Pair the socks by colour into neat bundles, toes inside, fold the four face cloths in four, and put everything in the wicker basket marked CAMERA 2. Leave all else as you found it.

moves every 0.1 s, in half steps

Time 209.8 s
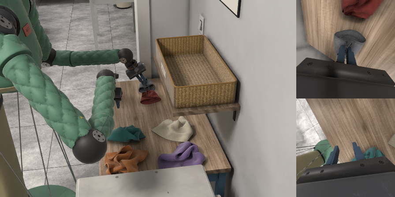C530 R448741641506593538599500485042e440687495 L489760731548588507413548488007e342725764

hold
hold
hold
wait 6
L494498498500500500505
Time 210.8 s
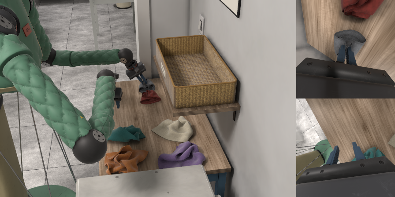C530 R448741641505593537599500485042e440687495 L489760731548588507413548487007e342725764

L490498498500500500515
L488496498
L486494498500500500508
L486488496500500506500
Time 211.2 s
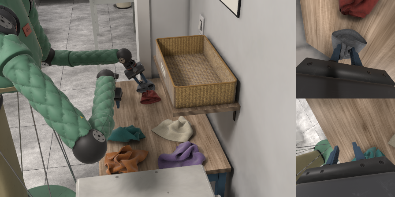C530 R448741641506593538599500485042e440687495 L487760731547588506413548487030e341724764

L486480496500500512505
L488464496498500518500
L486452494496498522504
L488450492496496522500
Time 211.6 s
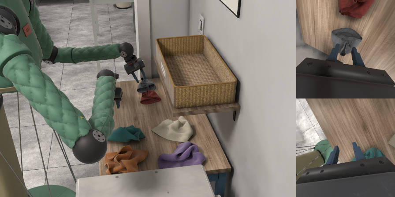C530 R448742641505593537599500485042e440687495 L484753730535593505408536486039e346722767

L488454488496494524505
L488460484494490526500e558506482
L488462478494488526504e560510474
L488466472496490526500e562508476
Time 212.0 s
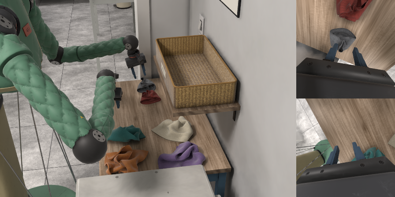C530 R448741641506593537599500485042e440687495 L482745727518598503404518478048e355723765

L490468470496490524500e564494492
L492474472496490520500e556488504
L492480480496494516500e544486506
Le528492502
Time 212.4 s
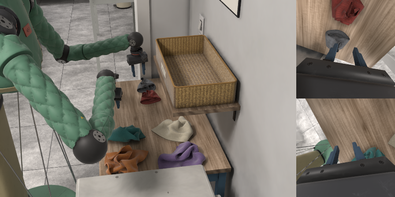C530 R448741641505593538599500485042e440687495 L481740722504600501404504472048e365721765

L498494496500498502503
L498496498
L498496498500500500500
hold
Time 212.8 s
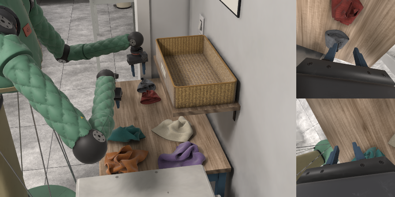C530 R448741641506593538599500485042e440687495 L481740722503600501404504472051e366721765

hold
hold
R506492484498498500500 L488492486498496500500e506492508
R514486468494496500500 L476486470496492500497e504482522
R522480450492492500500 L462478450494486498500e502476530
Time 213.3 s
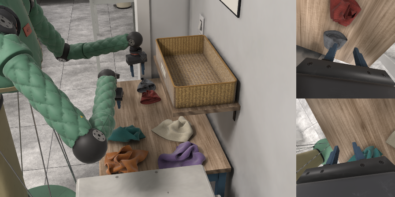C530 R450740638505593536599500486042e440685493 L479739719504600500405503469051e365719768

R526476440492490500500 L454476436492482498500e502476530
R532474432492490500500 L450474430492480498500e504474530
R532476432490490500500 L452476428492480498500e510472530
R530480436490490500500 L454478428490482500500e514474526
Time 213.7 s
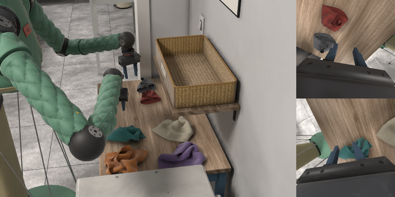C530 R457736624503595530600499494042e440674483 L469735705506600496410503456048e365713775

R528482440490492502500 L456482430490482500497e514488510
R528484440490492502500 L458484426490480500500e516494502
R526488444490490500500 L460488424492482498500e514506490
R524492444492490500500 L462492424494484498500
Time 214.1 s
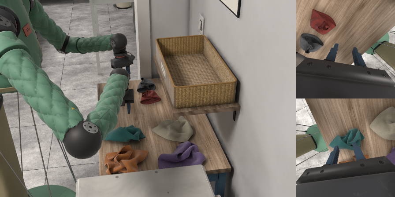C530 R463733612500597523600500500042e438665476 L460732690508599491417501444045e366711777

R522498448492492500500 L464496426494486498500
R524498448492494500500 L464498422496488498500
R524498450494494500500e494472480 L464498420496490498497
R524500452494494500500 L466498422498490500500e530520466
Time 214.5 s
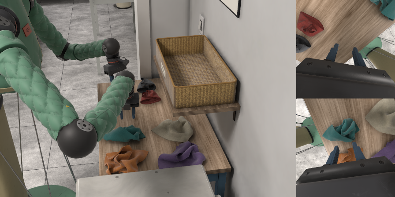C530 R469733600499598518600500506042e436660471 L453731673510599488423501436044e367719767

R524502454494492498500 L466498422498490500500e538510472
R524502456494492498500 L468498422498490498500
R522500456494494500500 L468498420496490498500
R518500456494494500500 L470496418496490498500
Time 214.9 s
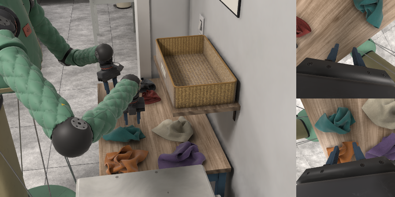C530 R474734590498599514599500511042e433655466 L447732656512599488428500431042e372724758

R518500458494494498500 L474496418498490498500
R516502458494494498500 L476498416498490498500
R514502460496492500500 L482498422498490498500
R512502460494492500500 L488498422498490498500
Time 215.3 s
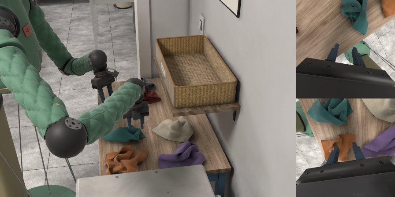C530 R478735581498599510599500516042e430652463 L442731638514598488434500425042e375732742

R510500462494494498500 L490498420498490498500
R506500462494494498500 L496500420498490498500
R502502460494494498500 L500502420498490498500
R502502460496494498500 L500506420498490498500
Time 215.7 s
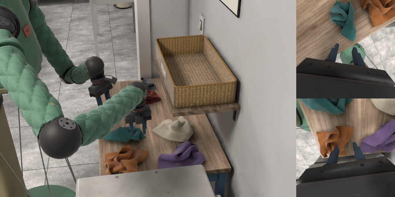C530 R480735572499600506598500521042e426650459 L442732621517598488439500420042e379737725

R502502462496494500500 L502510420498490498500
R502502462494496500500 L502514420498488498500
R502502464494496498500 L504518420498488498500
R502502466496494498500e490486490 L504522422498490496500
